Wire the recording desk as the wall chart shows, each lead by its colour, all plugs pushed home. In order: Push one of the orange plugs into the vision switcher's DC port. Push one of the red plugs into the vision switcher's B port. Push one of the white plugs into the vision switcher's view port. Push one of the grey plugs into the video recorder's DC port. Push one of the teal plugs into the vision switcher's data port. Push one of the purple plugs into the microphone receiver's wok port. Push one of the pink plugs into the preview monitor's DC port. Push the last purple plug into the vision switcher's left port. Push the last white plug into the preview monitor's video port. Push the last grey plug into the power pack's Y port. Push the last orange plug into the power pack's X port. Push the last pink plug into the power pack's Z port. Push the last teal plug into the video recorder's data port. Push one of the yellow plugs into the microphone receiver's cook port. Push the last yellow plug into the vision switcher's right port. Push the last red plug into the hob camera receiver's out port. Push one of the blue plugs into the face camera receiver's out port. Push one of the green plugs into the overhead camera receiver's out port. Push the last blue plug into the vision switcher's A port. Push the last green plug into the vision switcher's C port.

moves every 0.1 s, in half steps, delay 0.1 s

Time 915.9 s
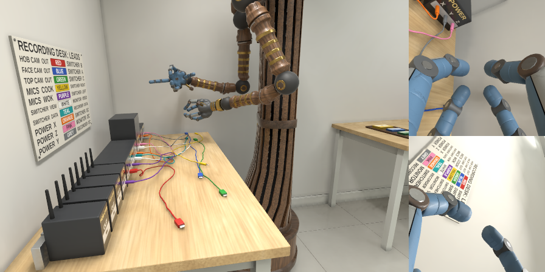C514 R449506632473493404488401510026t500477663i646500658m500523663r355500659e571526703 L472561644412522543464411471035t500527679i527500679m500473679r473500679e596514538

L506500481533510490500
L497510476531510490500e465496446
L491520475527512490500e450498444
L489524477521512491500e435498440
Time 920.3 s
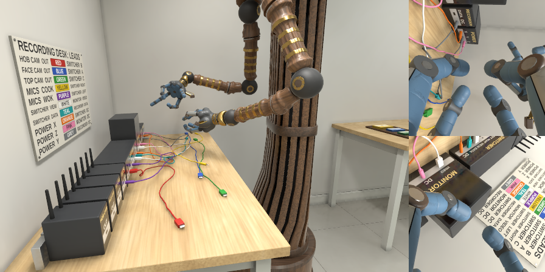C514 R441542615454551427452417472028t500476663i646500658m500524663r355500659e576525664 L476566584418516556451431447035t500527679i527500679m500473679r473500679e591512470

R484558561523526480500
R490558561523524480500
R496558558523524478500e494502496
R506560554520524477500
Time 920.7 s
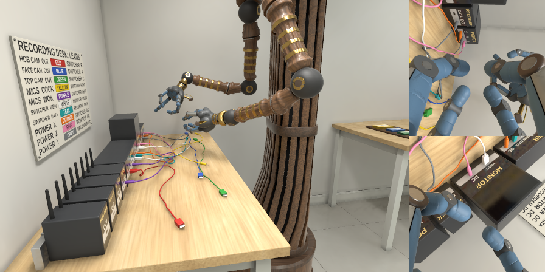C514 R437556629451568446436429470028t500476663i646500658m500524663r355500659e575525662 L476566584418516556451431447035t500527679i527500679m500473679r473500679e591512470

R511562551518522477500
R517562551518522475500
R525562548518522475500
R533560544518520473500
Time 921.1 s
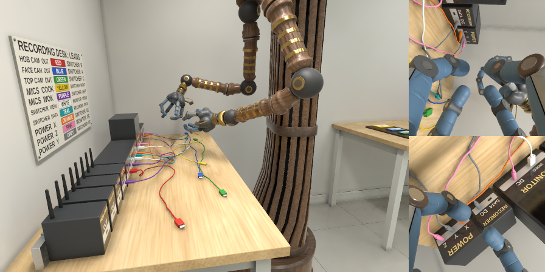C514 R440570641457582464419446475028t500476663i646500658m500524663r355500659e574525661 L476566584418516556451431447035t500527679i527500679m500473679r473500679e591512470

R539558541518520471500
R545554539518520471500e494500498
R549552537516518471500e496500502
R552550535516518471500
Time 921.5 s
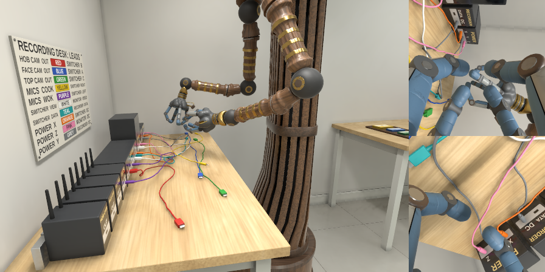C514 R449583651471594480407468482028t500476663i646500658m500524663r355500659e573526660 L476566584418516556451431447035t500527679i527500679m500473679r473500679e591512470

R554546532516518471500
R558540530516518471500
R558534528516518471500
R548524521512514475500
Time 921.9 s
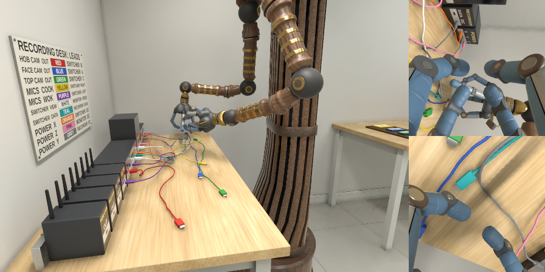C514 R462594659490599494401489494028t500476663i646500658m500524663r355500659e573526660 L476566584418516556451431447035t500527679i527500679m500473679r473500679e591512470

R533514514509508483500
R517506507505504492500
hold
R502500498
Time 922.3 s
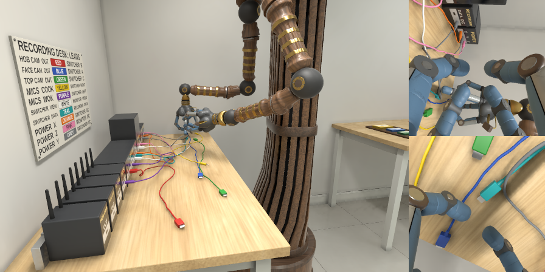C514 R468597663499600500400499499028t500476663i646500658m500524663r355500659e572526659 L476566584418516556451431447035t500527679i527500679m500473679r473500679e591512470

hold
R502500498t500503500m500498500
R500512500500496500500t500502499m500498499r499500499
R498526502500494500500t500503498i497500503m500495497r502500501
R496532502500494500500t500501500i500500499m499500500r499500499
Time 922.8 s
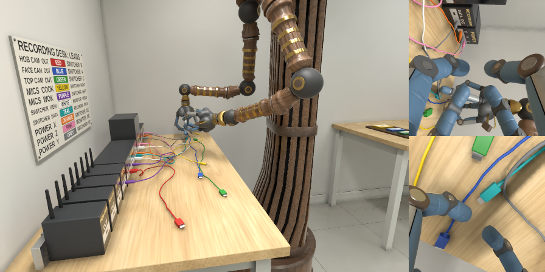C514 R467599662500600500400500497025t500478662i646500658m500522662r356500659e571526658 L476566584418516556451431447035t500527679i527500679m500473679r473500679e591512470

R496534502500494500500t500502499i499500501m500497499r498500498
R500530500500496500500t500504498i495500504m500495497r501500500
R502522500t500500501i501500499m500500501r496500496
R502516500t500501500i498500501m500498500r497500497
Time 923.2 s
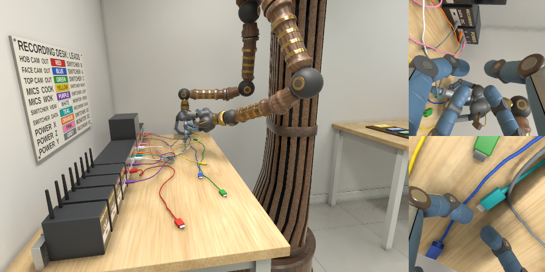C514 R467605663501600500400500494019t500481661i644500659m500519660r359500662e570526656 L476566584418516556451431447035t500527679i527500679m500473679r473500679e591512470

R502512500t500498502i504500496m500503503r492500493e498500506
R502510500
R502510500i503500498
hold
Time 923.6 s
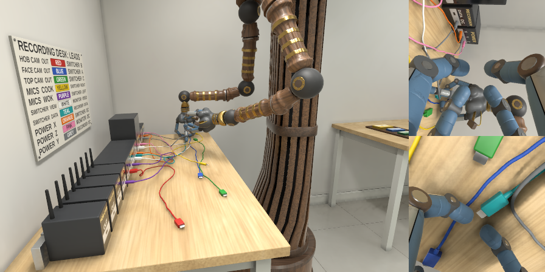C514 R467609663500600500400500494020t500480662i645500658m500520662r358500661e570526657 L476566584418516556451431447035t500527679i527500679m500473679r473500679e591512470

Rt500497500m500503500r496500496
R502502498t500496501
R506502496t500495501m500503500r496500496
R508500495t500493502m500504500
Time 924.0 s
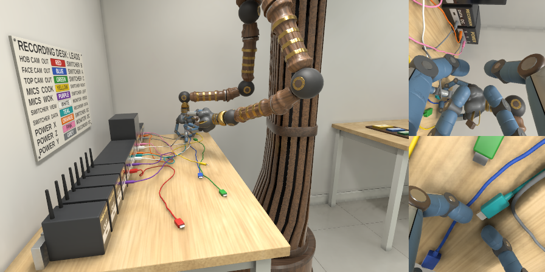C514 R467609663500600500400500494024t500479661i646500657m500522662r357500660e570526657 L476566584418516556451431447035t500527679i527500679m500473679r473500679e591512470

R508500497t500492502
R508500497t500490502m500504500
R508500497t500491503
R508500495t500490502m500505500
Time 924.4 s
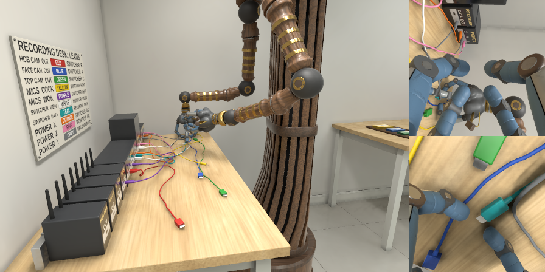C514 R468609662500600500400500494035t500472662i646500657m500526662r357500660e571526658 L476566584418516556451431447035t500527679i527500679m500473679r473500679e591512470

R508500495t500492502
R508500495t500491502m500505500
R508502497
R506502498
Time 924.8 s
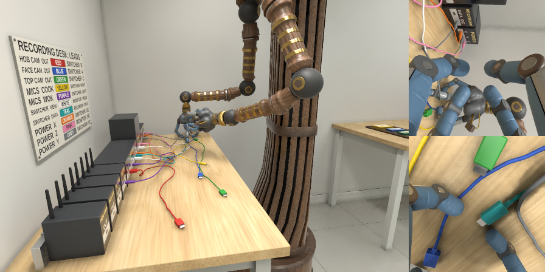C514 R469609661500600500400500494049t500463662i646500658m500532662r357500660e572526660 L476566584418516556451431447035t500527679i527500679m500473679r473500679e591512470

R504500500t500503502m500497501r497500497
R504494500t500511501m500496500
R502484500t500513500m500495500
R502476500m500495500
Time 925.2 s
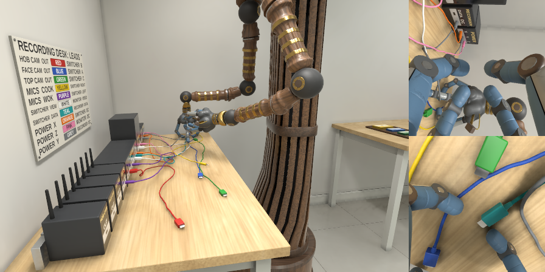C514 R469608661500600500400500494041t500469664i646500658m500530663r358500661e573526660 L476566584418516556451431447035t500527679i527500679m500473679r473500679e591512470

R502468500m500495500
R498460502500504500500m500499499
R494456504500510500500t500504498i498500501m500496497r497500498
R492462505500512500500t500501500i499500500m500499500r496500496
